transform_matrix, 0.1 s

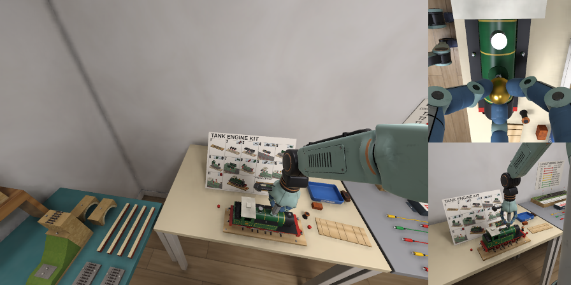R 390 42 160, 3 1 -100, 87 -50 2, 17, tips 0 -16 146, 14 8 146, -14 8 146. Base. Camera 58 224 716, 77 12 -63, 16 -99 0
matrix: 0.499 0.866 0.030 0.390 0.867 -0.499 0.007 0.042 0.021 0.023 -1.000 0.160; gripper: 0.017; thumb: 0.000 -0.016 0.146; index: 0.014 0.008 0.146; middle: -0.014 0.008 0.146
base: 0.000 0.000 0.000

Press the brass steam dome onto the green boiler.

matrix: 0.498 0.866 0.034 0.391 0.867 -0.499 0.007 0.045 0.023 0.026 -0.999 0.157; gripper: 0.002; thumb: 0.000 -0.007 0.142; index: 0.001 0.001 0.139; middle: -0.002 0.000 0.139
